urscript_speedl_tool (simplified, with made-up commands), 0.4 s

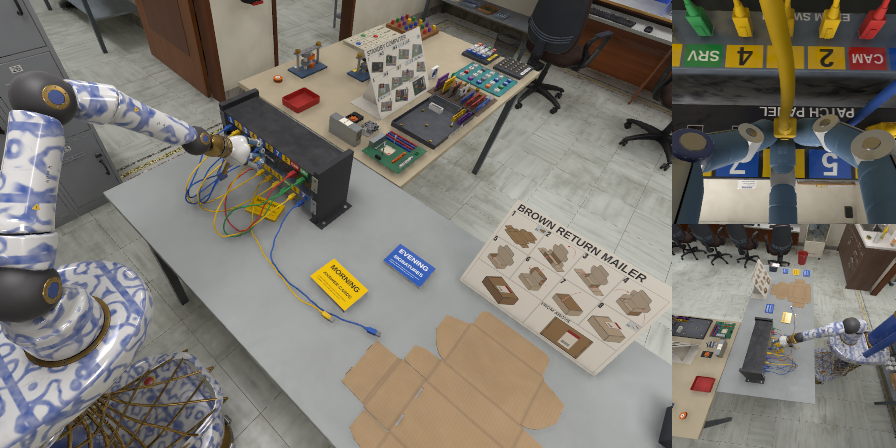R -179 757 896, 53 63 57, -43 -38 82, 5, tips 0 -13 145, 13 7 145, -4 1 145. Base. Camera 944, 6 77 64, 100 -8 0

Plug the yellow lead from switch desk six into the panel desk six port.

speedl(in_tool([-0.013, 0.006, 0.020, -0.04, -0.04, 0.02]), a=5)
rq_move(255)
set_thumb([0.000, 0.002, 0.000])
set_index([0.000, 0.000, 0.000])
set_middle([0.000, 0.000, 0.000])
set_base([0.000, 0.000, 0.000])
